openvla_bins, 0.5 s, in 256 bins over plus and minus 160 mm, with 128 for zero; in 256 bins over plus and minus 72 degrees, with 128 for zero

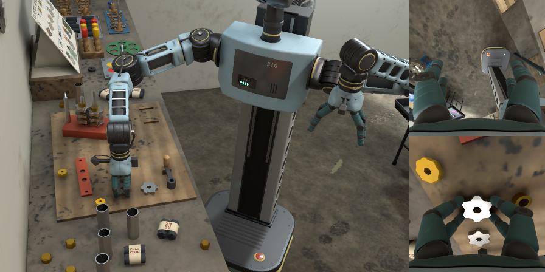R -266 167 1479, -6 81 59, -8 -59 80, 43, tips 18 -29 131, 19 30 131, -19 31 131, -19 -31 132. L 356 -15 1222, -6 80 59, -92 -28 29, 112, tips 19 66 131, 19 -66 131, -19 -66 131, -19 66 131. Base. Camera 1051, 6 -81 -59

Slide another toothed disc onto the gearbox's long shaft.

123 105 129 128 128 128 56 128 139 124 128 111 122 128 109 122 128 147 122 128 128 128 128 128 128 255 128 128 128 128 128 128 128 128 128 128 128 128 128 128 128
